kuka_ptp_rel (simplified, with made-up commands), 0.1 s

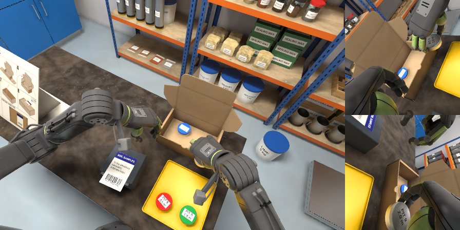R joints 41 45 -44 117 55 -69 -19, 475 -147 117, 31 -14 -94, 41 91 0, 47, tips 15 15 124, 24 77 125, 6 77 125, -10 41 57, -21 40 52. L joints 42 19 -39 121 37 -100 24, 437 42 164, 0 0 -100, -83 56 0, 32, tips 15 -24 125, 24 -70 125, 7 -71 125, -10 -40 67, -21 -40 60. Torso joints 423. Base. Camera 182 -128 702, 55 20 -81, 43 -90 7

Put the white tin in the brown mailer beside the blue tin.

R: PTP_REL {A1 3.55, A2 -3.33, A3 -1.13, A4 -7.87, A5 5.50, A6 0.04, A7 -10.52}
R: GRIP(32.7)
L: PTP_REL {A1 -0.01, A2 0.00, A3 0.00, A4 0.07, A5 -0.01, A6 -0.03, A7 0.03}
L: GRIP(31.7)
